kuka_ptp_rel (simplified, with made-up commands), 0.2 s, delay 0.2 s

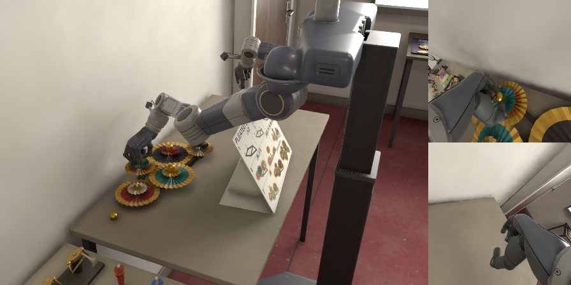R joints 86 59 -85 101 26 -86 67, 438 -479 1001, -1 1 -100, 53 -85 -1, 22, tips 17 21 106, 17 73 107, 7 43 74, -10 40 66, -21 39 60. L joints -11 61 -69 32 20 -82 102, 628 50 881, 0 0 -100, -60 -80 0, 11, tips 17 -28 106, 17 -66 107, 6 -44 72, -10 -40 64, -21 -39 58. Torso joints 683. Base. Camera -148 1166 1735, 34 -79 -50, -92 -40 0

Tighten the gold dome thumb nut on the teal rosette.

R: PTP_REL {A1 -0.05, A2 -0.01, A3 0.01, A4 -0.19, A5 0.02, A6 0.12, A7 -0.06}
L: PTP_REL {A1 10.27, A2 -2.04, A3 -5.44, A4 11.01, A5 1.46, A6 10.50, A7 -17.05}
L: GRIP(0.0)
L: SET_index({index_x 0.1, index_y 1.2, index_z -0.1})
L: SET_middle({middle_x 0.0, middle_y 0.0, middle_z -1.7})
L: SET_ring({ring_x 0.1, ring_y 0.1, ring_z -1.6})
